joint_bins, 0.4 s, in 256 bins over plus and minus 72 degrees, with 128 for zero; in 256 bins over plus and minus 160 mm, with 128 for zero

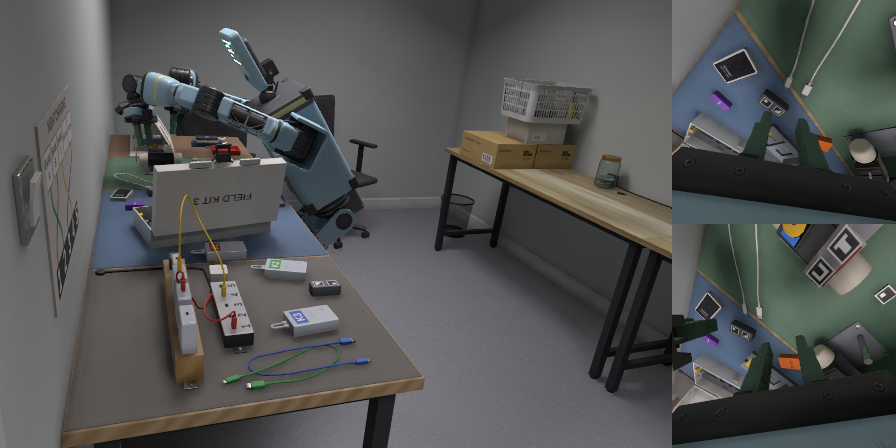R joints 134 20 -74 97 -80 88 116, 492 10 184, 10 32 -94, -57 -76 -32, 30. L joints 146 0 -110 48 -71 111 -4, 603 108 162, -12 36 -92, -73 -67 -17, 30. Torso joints 320. Base. Camera 569 2106 630, -32 -88 -35, -95 31 9

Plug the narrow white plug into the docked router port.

116 120 126 111 144 128 139 69 114 125 115 119 135 128 110 70 127 128 128 128
